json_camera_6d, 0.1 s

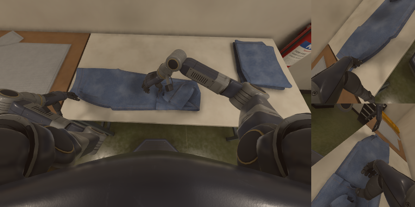R -11 -70 652, 11 41 91, -99 0 11, 47, tips 15 16 124, 21 78 125, 4 78 125, -13 78 122, -27 80 109. L -460 21 625, -5 53 84, -38 77 -51, 96, tips 15 12 123, 21 -106 124, 4 -106 125, -13 -107 122, -28 -104 102. Base. Head 0 66. Camera 1459, 0 -40 -91
{"right": {"position": [-0.011, -0.070, 0.652], "rotation": [-0.043, 0.914, -0.404, -0.993, 0.003, 0.114], "gripper": 0.047, "thumb": [0.015, 0.016, 0.124], "index": [0.021, 0.078, 0.125], "middle": [0.004, 0.078, 0.125], "ring": [-0.013, 0.078, 0.122], "little": [-0.027, 0.080, 0.109]}, "left": {"position": [-0.460, 0.021, 0.625], "rotation": [0.925, 0.345, -0.158, -0.375, 0.773, -0.511], "gripper": 0.096, "thumb": [0.015, 0.012, 0.123], "index": [0.021, -0.106, 0.124], "middle": [0.004, -0.106, 0.125], "ring": [-0.013, -0.107, 0.122], "little": [-0.028, -0.104, 0.102]}, "base": [0.000, 0.000, 0.000], "head": [0.000, 1.152]}

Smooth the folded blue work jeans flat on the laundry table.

{"right": {"position": [-0.014, -0.077, 0.638], "rotation": [-0.043, 0.912, -0.407, -0.997, -0.016, 0.071], "gripper": 0.047, "thumb": [0.015, 0.016, 0.124], "index": [0.021, 0.078, 0.125], "middle": [0.004, 0.078, 0.125], "ring": [-0.013, 0.078, 0.122], "little": [-0.027, 0.080, 0.109]}, "left": {"position": [-0.460, 0.021, 0.625], "rotation": [0.925, 0.345, -0.157, -0.375, 0.773, -0.512], "gripper": 0.096, "thumb": [0.016, 0.013, 0.123], "index": [0.021, -0.106, 0.124], "middle": [0.004, -0.106, 0.126], "ring": [-0.013, -0.107, 0.122], "little": [-0.028, -0.105, 0.102]}, "base": [0.000, 0.000, 0.000], "head": [0.000, 1.151]}
